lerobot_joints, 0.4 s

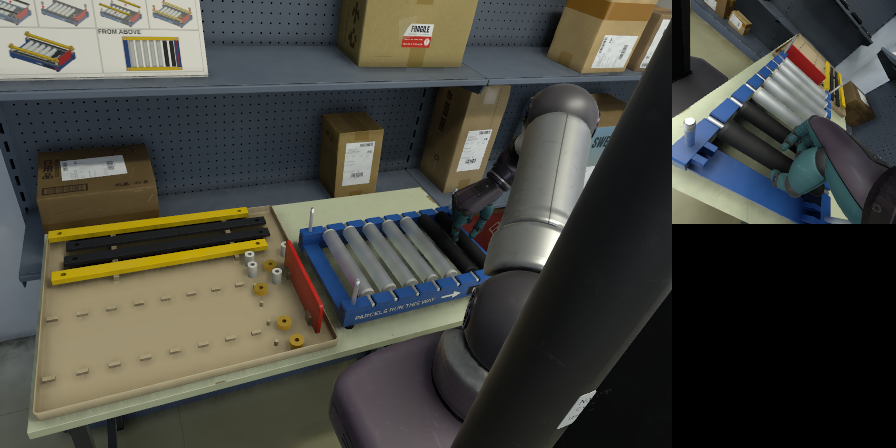R joints 44 71 -2 50 27 87 -144, 494 -335 71, 1 0 -100, 0 100 0, 20, tips 15 22 124, 15 70 126, 6 45 63, -11 43 56, -22 42 51. Torso joints 663. Base. Camera -157 358 710, 71 -38 -59, -39 -91 13
{"j1.pos": 44.2, "j2.pos": 71.3, "j3.pos": -2.1, "j4.pos": 49.8, "j5.pos": 27.3, "j6.pos": 87.1, "j7.pos": -143.7, "grip.pos": 21, "thumb_x.pos": 15.4, "thumb_y.pos": 22.0, "thumb_z.pos": 124.0, "index_x.pos": 14.9, "index_y.pos": 70.2, "index_z.pos": 125.6, "middle_x.pos": 6.3, "middle_y.pos": 44.8, "middle_z.pos": 63.0, "ring_x.pos": -10.5, "ring_y.pos": 42.6, "ring_z.pos": 55.8, "little_x.pos": -22.2, "little_y.pos": 42.1, "little_z.pos": 51.2, "t1.pos": 663.0, "forward.pos": 0.0, "left.pos": 0.0, "turn_left.pos": 0.0}

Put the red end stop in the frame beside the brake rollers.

{"j1.pos": 41.8, "j2.pos": 64.4, "j3.pos": -3.1, "j4.pos": 58.4, "j5.pos": 29.1, "j6.pos": 85.3, "j7.pos": -143.6, "grip.pos": 12, "thumb_x.pos": 14.4, "thumb_y.pos": 28.9, "thumb_z.pos": 124.4, "index_x.pos": 14.9, "index_y.pos": 64.2, "index_z.pos": 125.6, "middle_x.pos": 6.3, "middle_y.pos": 43.7, "middle_z.pos": 74.2, "ring_x.pos": -9.5, "ring_y.pos": 40.6, "ring_z.pos": 65.8, "little_x.pos": -21.2, "little_y.pos": 39.0, "little_z.pos": 59.3, "t1.pos": 663.9, "forward.pos": 0.0, "left.pos": 0.0, "turn_left.pos": 0.0}
